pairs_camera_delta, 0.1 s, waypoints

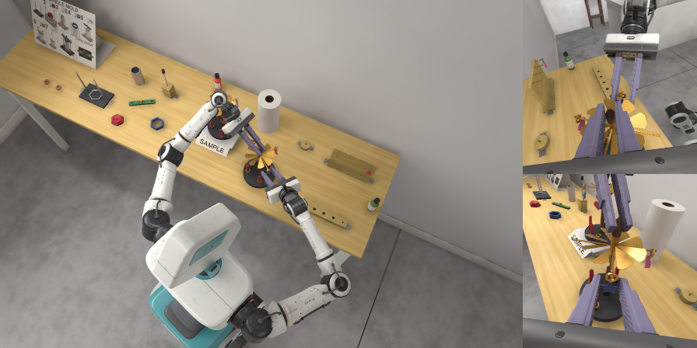R 28 -6 1627, -39 -48 79, 89 -40 20, 32. L -4 -97 1591, 60 74 30, -67 67 -31, 16. Base. Camera 1642, 2 -41 -91

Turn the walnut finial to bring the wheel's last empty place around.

R: position x=+0 y=+0 z=+0 rotation rx=-0.1 ry=+0.0 rz=-0.4 grip=+17 | L: position x=+1 y=+0 z=+0 rotation rx=+0.1 ry=+0.0 rz=+0.2 grip=-7 | base forward=+0 left=+0 turn_left=+0.0
